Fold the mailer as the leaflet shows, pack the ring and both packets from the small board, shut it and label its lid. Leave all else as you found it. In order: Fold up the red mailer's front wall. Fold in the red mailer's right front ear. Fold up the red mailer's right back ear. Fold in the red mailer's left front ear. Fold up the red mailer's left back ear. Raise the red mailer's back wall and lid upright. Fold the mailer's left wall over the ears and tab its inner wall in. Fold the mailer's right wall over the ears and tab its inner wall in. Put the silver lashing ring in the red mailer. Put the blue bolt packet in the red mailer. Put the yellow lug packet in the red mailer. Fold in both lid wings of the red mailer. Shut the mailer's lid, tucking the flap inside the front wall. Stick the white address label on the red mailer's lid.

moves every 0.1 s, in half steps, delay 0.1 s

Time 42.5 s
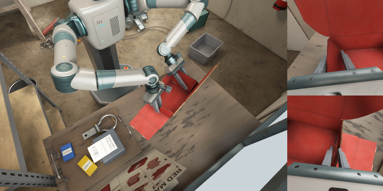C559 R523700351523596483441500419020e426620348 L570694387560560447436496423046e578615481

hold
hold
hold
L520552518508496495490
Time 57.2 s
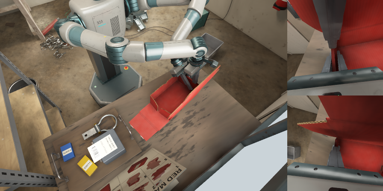C559 R575680385524597502429520432000e474618382 L576696386555567450428508431016e578610483

L504504498
L506506497
hold
hold
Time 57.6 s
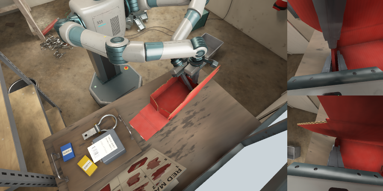C559 R575680385524597502429520432000e474618382 L576696386555567450428508431016e578611482

hold
L504502496492500505496
L503500492487500509484
L503500494487500509500
hold
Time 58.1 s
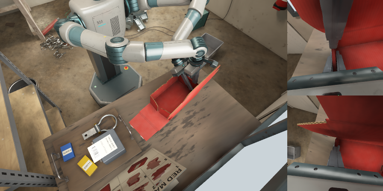C559 R575680385525597502429520432000e474618382 L576696385552567446427502432010e579612485

L506500495498498500500
hold
hold
R498536500 L506500497500500498510
R498510498 L504500498500500498507
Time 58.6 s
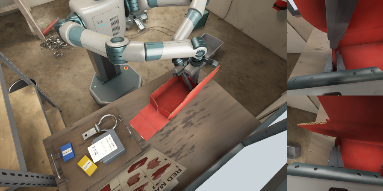C559 R575680385525597502429520432000e474618382 L576696385551567446427500431009e580613486

R494486497 L502502500
R489468495
R489464495
hold
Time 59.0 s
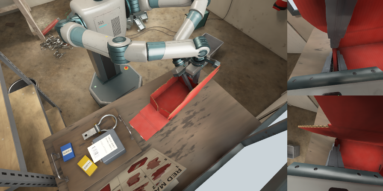C559 R575678385522598503429518432000e475617383 L577697385551566446427500431016e580613486

R492484501
hold
hold
hold
